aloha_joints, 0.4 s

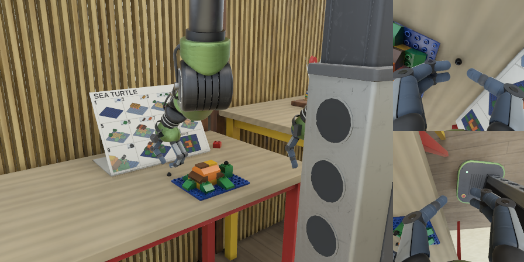R joints -27 -41 118 -17 -39 -154, 241 -161 77, -1 0 -100, -98 -18 1, 42, tips 0 -30 145, 12 30 147, -12 29 146. L joints -14 2 79 -34 -56 -120, 514 163 38, 0 0 -100, 85 53 0, 27, tips 0 23 130, 12 -21 131, -12 -21 130. Torso joints 743. Base. Camera -451 475 438, 88 -38 -27, -40 -92 -1
[-0.251, 0.039, 1.374, -0.598, -0.973, -2.102, 0.21, 0.000, 0.023, 0.130, 0.012, -0.021, 0.131, -0.012, -0.021, 0.130, -0.471, -0.723, 2.054, -0.293, -0.679, -2.685, 0.33, 0.000, -0.030, 0.145, 0.012, 0.030, 0.147, -0.012, 0.029, 0.146, 0.743, 0.000, 0.000, 0.000]

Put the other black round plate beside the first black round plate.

[-0.242, 0.061, 1.298, -0.617, -0.923, -2.073, 0.21, 0.000, 0.023, 0.130, 0.012, -0.021, 0.130, -0.012, -0.021, 0.130, -0.471, -0.723, 2.054, -0.292, -0.679, -2.685, 0.34, 0.000, -0.030, 0.145, 0.012, 0.030, 0.147, -0.012, 0.029, 0.146, 0.743, 0.000, 0.000, 0.000]
